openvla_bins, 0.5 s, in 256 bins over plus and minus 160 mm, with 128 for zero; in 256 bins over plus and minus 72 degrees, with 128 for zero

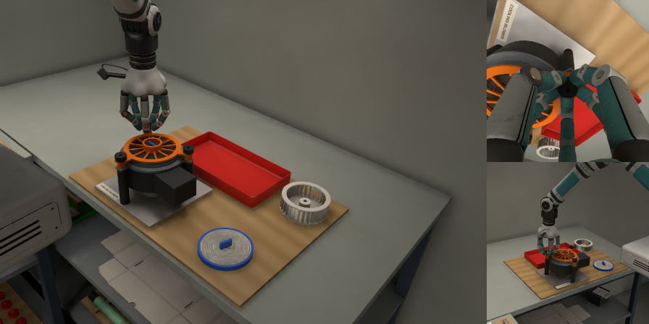R -237 -93 1053, -7 84 53, 88 -20 44, 19, tips 0 -17 146, 17 -6 146, 10 14 146, -12 14 146, -17 -5 146. Base. Camera 652, 7 -84 -53

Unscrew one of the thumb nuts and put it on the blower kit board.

128 128 127 135 43 74 7 128 128 128 128 128 128 128 128 128 128 128 128 128 128 128 128 128 128
